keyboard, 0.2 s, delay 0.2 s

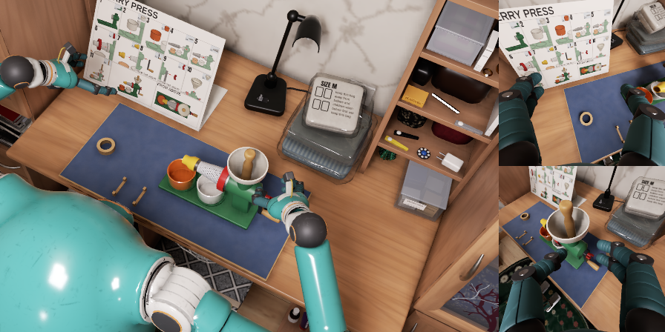R 153 1157 682, -21 62 76, 97 1 26, 44, tips 0 -31 146, 12 30 147, -12 30 147. L -302 1158 1000, 57 61 54, 69 0 -73, 118, tips 0 68 145, 12 -67 147, -12 -67 147. Base. Camera 1442, 7 84 54, 100 -8 0

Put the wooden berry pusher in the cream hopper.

esc
